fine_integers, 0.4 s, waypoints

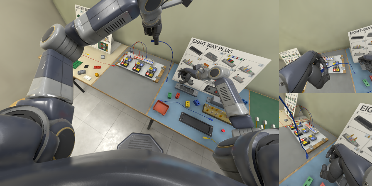R 541 -229 118, -10 48 -87, 99 8 -7, 13, tips 17 27 107, 17 67 108, 6 43 75, -10 40 66, -21 39 60. L 537 -35 386, 0 -17 -99, -100 -1 0, 0, tips 18 -37 106, 20 -52 107, 6 -45 62, -10 -43 56, -22 -42 51. Base. Camera 100 4 665, 49 5 -87, 9 -100 0
54092,-22869,11783,-18391,-19628,-4011,1287,1719,2725,10671,1742,6687,10829,645,4337,7454,-988,3997,6642,-2074,3924,5968,53702,-3454,38578,21403,-21221,1854,0,1834,-3693,10620,1979,-5216,10735,643,-4490,6248,-1035,-4284,5569,-2188,-4165,5128,0,0,0

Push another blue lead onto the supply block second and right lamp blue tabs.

53546,-14665,10357,-17639,-19932,-2783,1285,1792,2708,10613,1733,6653,10841,659,4345,7485,-999,3946,6587,-2038,3925,5970,53696,-3385,38521,21395,-21216,1855,0,1901,-4098,10445,2102,-4644,10281,643,-4495,6244,-1070,-4239,5586,-2147,-4161,5140,4,11,-2
